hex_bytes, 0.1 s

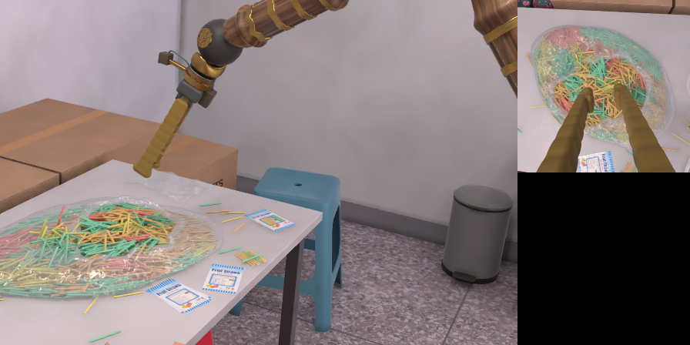R -200 615 1600, -45 89 9, 20 0 98, 40. Camera 1586, 3 36 93, 100 -7 0

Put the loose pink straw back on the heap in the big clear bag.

done
